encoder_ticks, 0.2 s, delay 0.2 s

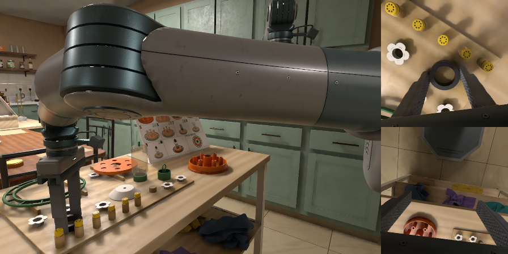R joints 114 18 -73 123 -57 96 -70, 362 -22 1108, 0 0 -100, 0 100 0, 128. L joints 101 49 -115 72 -78 76 -122, 697 461 843, 0 0 -100, -62 79 0, 60. Torso joints 619. Base. Camera 167 704 1154, 57 -80 -17, -82 -58 0
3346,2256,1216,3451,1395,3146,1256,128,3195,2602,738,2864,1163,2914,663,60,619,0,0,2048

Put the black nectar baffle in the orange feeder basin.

3346,2256,1216,3451,1395,3146,1256,128,3205,2603,739,2866,1166,2925,662,53,619,0,0,2048
